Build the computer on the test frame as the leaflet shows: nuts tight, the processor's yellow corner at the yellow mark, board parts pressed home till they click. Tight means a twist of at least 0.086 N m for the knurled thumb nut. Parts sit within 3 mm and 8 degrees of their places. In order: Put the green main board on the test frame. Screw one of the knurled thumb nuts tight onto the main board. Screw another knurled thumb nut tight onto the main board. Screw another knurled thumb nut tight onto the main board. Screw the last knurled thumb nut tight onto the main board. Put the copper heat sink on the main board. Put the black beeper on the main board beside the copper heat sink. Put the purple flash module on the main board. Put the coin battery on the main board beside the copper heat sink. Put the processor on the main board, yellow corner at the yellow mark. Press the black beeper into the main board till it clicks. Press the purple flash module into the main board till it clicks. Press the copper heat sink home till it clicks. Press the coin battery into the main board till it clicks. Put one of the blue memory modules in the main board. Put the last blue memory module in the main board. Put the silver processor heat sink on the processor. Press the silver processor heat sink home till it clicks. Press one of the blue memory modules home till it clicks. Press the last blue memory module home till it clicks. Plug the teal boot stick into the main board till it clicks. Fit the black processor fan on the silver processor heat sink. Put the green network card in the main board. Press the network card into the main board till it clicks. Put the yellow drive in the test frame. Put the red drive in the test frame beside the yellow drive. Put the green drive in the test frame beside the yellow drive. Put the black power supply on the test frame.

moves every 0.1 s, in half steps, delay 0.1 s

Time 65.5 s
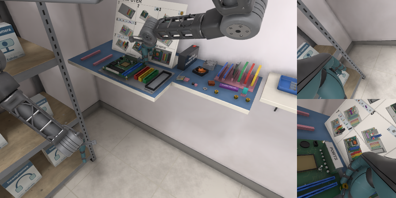C540 R499612461500600499513501599006t513536623i523556624m507557624r490540562e560540378 L427682376500600500534500406096t515512623i521394624m504394625r487393622e387558360

R501498502502608499500t507524490r500500497
R502498501501590498500t507525490e417538515
R502498501501554498500r500501497
R502498501501522498500
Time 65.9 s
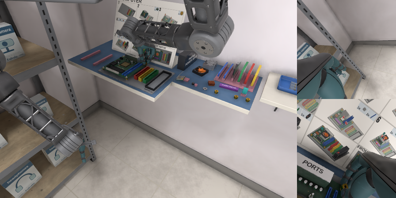C540 R499611461499600500573501568005t513536623i523556625m506556624r490540559e544548380 L427682376500600500534500406096t515512623i521394624m504394625r487393622e387558360

Rt507522491i498490496m500490495r500501498
Rt506520492i498490496m500491495r500501498
Rt505516495i498492497m500493497r500501499
R501500502500496500500t501506498i499497499m500498499r500500501
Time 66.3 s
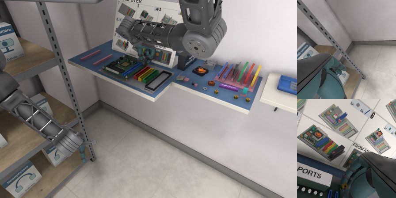C540 R499611461500600500576500565006t514536623i524557625m506556624r490542556e544548380 L427682376500600500534500406096t515512623i521394624m504394625r487393622e387558360

R501500502500488500500t499499500i500501500m500501500
R501500502500466500500t500498500i500503500m500503500r500499501
R501500502500440500500t500497500i500505500m499505500
R501500502500412500500e583458491
